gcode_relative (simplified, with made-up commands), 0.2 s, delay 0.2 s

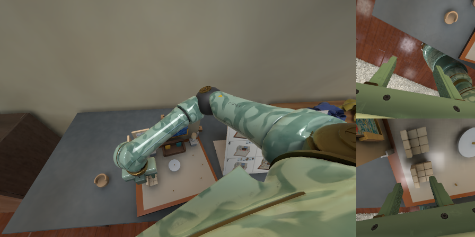R 317 -6 99, 1 -1 -100, -26 -96 0, 51. L 336 330 320, 0 0 -100, -21 -98 -1, 70. Base. Head -30 49. Camera 109 -39 650, 57 -33 -75, -50 -86 0

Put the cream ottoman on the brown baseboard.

T1 G91 G1 X0.4 Y0.2 Z18.0 A0.0 B0.0 C0.0 S60.1
